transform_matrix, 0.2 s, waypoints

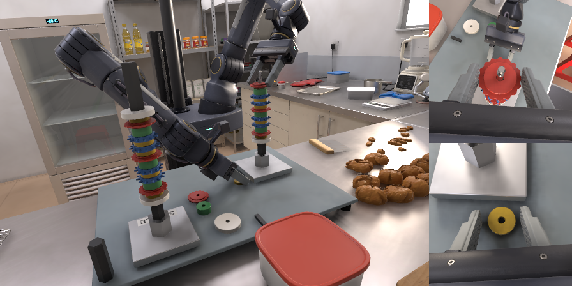R 503 19 850, -9 70 -71, 99 13 0, 48. L 468 116 1103, 24 -66 -71, -94 -34 0, 53. Base. Camera 1092 -259 1213, -88 32 -36, 37 92 -8
right matrix: -0.090 0.992 -0.088 0.503 0.702 0.125 0.701 0.019 0.706 0.001 -0.708 0.850; gripper: 0.048
left matrix: 0.239 -0.941 0.238 0.468 -0.667 -0.337 -0.665 0.116 0.706 0.000 -0.708 1.103; gripper: 0.053
base: 0.000 0.000 0.000

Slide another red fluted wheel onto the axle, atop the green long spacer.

right matrix: -0.090 0.992 -0.087 0.504 0.703 0.125 0.700 0.019 0.706 0.002 -0.708 0.849; gripper: 0.025
left matrix: 0.238 -0.941 0.239 0.468 -0.668 -0.338 -0.664 0.116 0.705 -0.001 -0.709 1.101; gripper: 0.067
